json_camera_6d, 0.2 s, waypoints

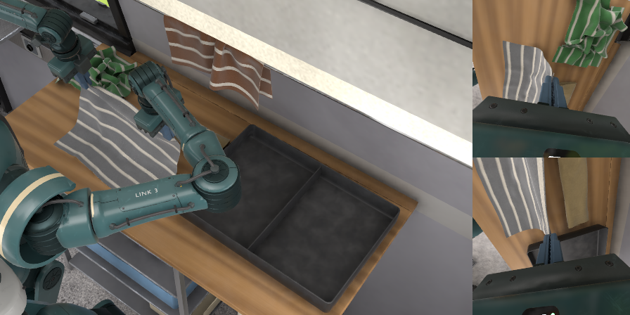R -158 -56 1508, 12 50 86, 60 -72 34, 1. L -378 -188 1620, 12 50 86, 60 -73 34, 2. Base. Camera 1290, 0 -63 -78
{"right": {"position": [-0.158, -0.056, 1.508], "rotation": [-0.789, -0.472, 0.392, 0.601, -0.724, 0.338], "gripper": 0.001}, "left": {"position": [-0.378, -0.188, 1.620], "rotation": [-0.793, -0.472, 0.385, 0.597, -0.727, 0.340], "gripper": 0.002}, "base": [0.000, 0.000, 0.000]}

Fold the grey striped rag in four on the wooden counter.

{"right": {"position": [-0.163, -0.044, 1.517], "rotation": [-0.790, -0.474, 0.389, 0.604, -0.712, 0.358], "gripper": 0.001}, "left": {"position": [-0.380, -0.178, 1.635], "rotation": [-0.793, -0.473, 0.384, 0.599, -0.720, 0.350], "gripper": 0.000}, "base": [0.000, 0.000, 0.000]}
